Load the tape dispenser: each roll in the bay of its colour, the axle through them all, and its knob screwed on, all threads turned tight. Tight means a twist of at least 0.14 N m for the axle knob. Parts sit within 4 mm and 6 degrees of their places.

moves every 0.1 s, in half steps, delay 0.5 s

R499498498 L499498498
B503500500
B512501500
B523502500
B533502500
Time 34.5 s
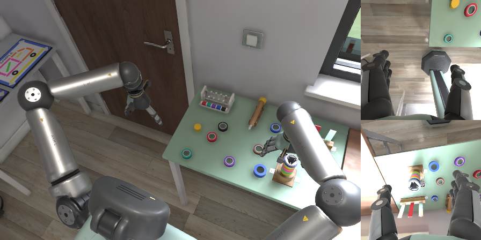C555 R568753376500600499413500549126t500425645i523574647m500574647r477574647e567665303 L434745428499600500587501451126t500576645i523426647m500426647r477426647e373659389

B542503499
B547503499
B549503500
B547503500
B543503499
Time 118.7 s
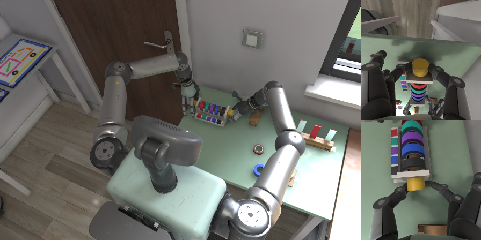C555 R533804465447581524542500591044t500468645i523603629m500529647r477602629e569729375 L486801484517598492543500590028t500523644i523422645m500477646r477422645e416703449

R474498433t500502500
R483502450t500500499
R498510492t500499500
R503522514
R505530513
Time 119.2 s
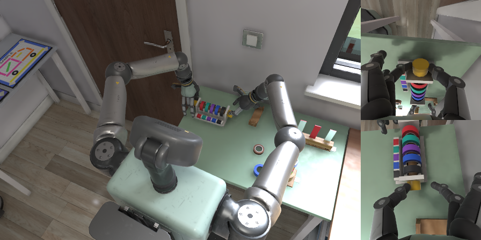C555 R534797467447581525542500591043t500469645i523603629m500529647r477602629e568725376 L486801484517598492543500590028t500523644i523422645m500477646r477422645e416703449

R501532502
R498530492
R505522504
R514512527
R511490526
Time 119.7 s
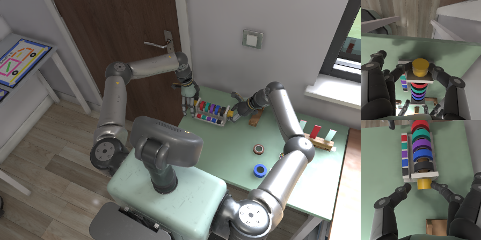C555 R532800461447581525542500591042t500470645i523603629m500529647r477602629e575730370 L486801484517598492543500590028t500523644i523422645m500477646r477422645e416703449

R500472504
R500464496
R504462500
R507466510
R509470518t500503499
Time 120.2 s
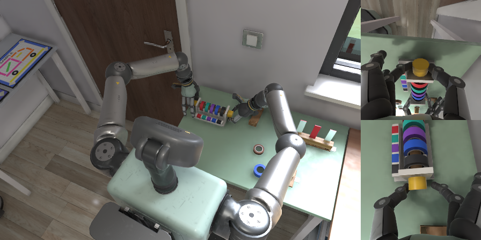C555 R533806465446581524542500591043t500469645i523603629m500529647r477602629e569731374 L486801484517598492543500590028t500523644i523422645m500477646r477422645e416703449

R497484495t500504499
R481492460t500505499
R475498434t500502500
R485500454t500500501
R497512490t500499500
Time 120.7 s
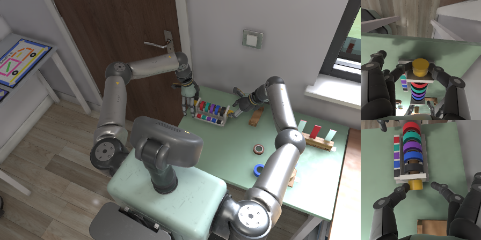C555 R534798467446581525542500591045t500467646i523603629m500529647r477602629e568727376 L486801484517598492543500590028t500523644i523422645m500477646r477422645e416703449

R505522513
R505530513
R502530504
R499530494
R504524503
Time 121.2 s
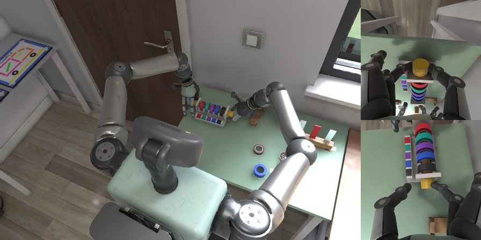C555 R531797459447581525542499591042t500470645i523603629m500529647r477602629e577731368 L486801484517598492543500590028t500523644i523422645m500477646r477422645e416703449

R513512525
R511490526
R502474508
R498466496
R502460499
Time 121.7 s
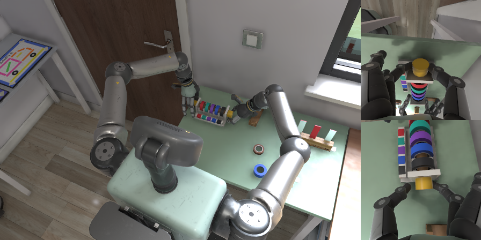C555 R531805461447581525542500591043t500469645i523603629m500530647r477602629e573733371 L486801484517598492543500590028t500523644i523422645m500477646r477422645e416703449

R506464508t500503500
R509472518
R500482500t500504500
R484492465t500506499
R476498438t500503500
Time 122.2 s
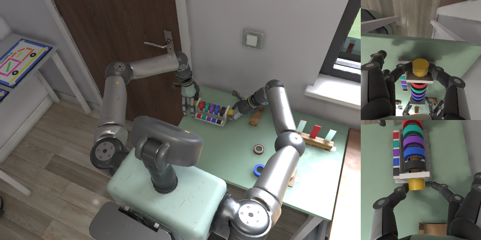C555 R533801465447581525542500591045t500467645i523603629m500529647r477602629e568730375 L486801484517598492543500590028t500523644i523422645m500477646r477422645e416703449

R481500447t500501500
R494508485t500499500
R503520510
R505528513
R505528509
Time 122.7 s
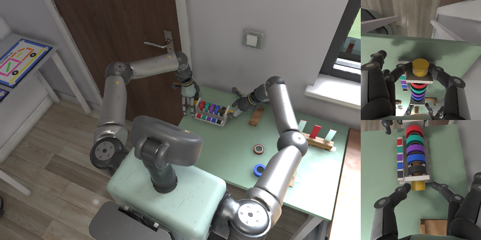C555 R532797463447581525542500591042t500470645i523603629m500529647r477602629e570728374 L487801484517598492543500590028t500523644i523422645m500477646r477422645e416703449

R506518511
R505508509
hold
hold
hold
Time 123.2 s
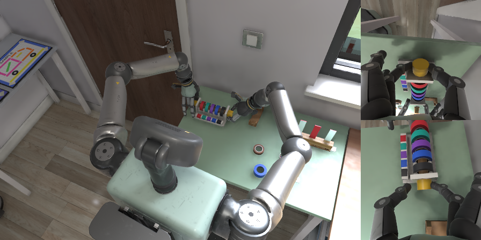C555 R531800462447581525542499591041t500470645i523603629m500528646r477602629e574733370 L487801484517598492543500590028t500523644i523422645m500477646r477422645e416703449

hold
hold
hold
R498498496
hold
hold
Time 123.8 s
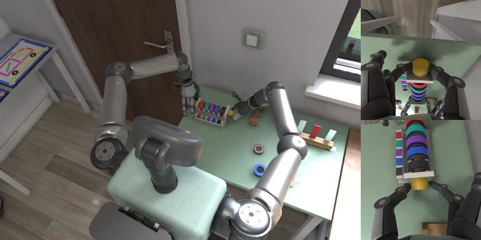C555 R532802464447581525542500591042t500469645i523603629m500529647r477602629e570732373 L487801484517598492543500590028t500523644i523422645m500477646r477422645e416703449

R497498495
hold
R501498497
R503498501
R503496505
R504486507
R505472509
R507468514
R506472515
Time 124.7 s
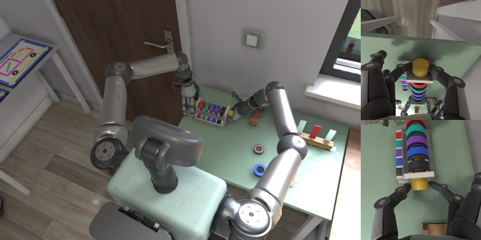C555 R532803464447581525542500591042t500469645i523603629m500529647r477602629e570732373 L487801484517598492543500590028t500523644i523422645m500477646r477422645e416703449

R493484486t500503499
R477494449t500503499
R476500433t500501500
R489504465
R501516502498500501500
